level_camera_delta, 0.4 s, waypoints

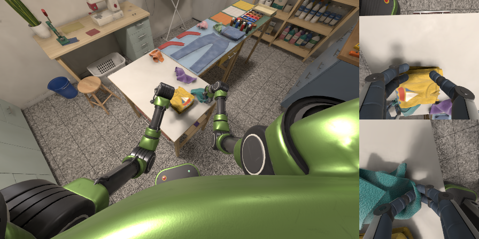R 220 805 580, 0 100 1, 55 1 -84, 0, tips 0 -13 144, 12 2 147, -12 6 146. L -100 685 475, 7 99 12, -62 -5 78, 41, tips 0 29 145, 12 -28 146, -12 -28 147. Base. Head -14 63. Camera 1641, 0 89 45, 100 0 0

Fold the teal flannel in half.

R499472503499500500500t500526486i500478488m500478489 L500500500500500500499t500500500i500500501m500500500 B500500500
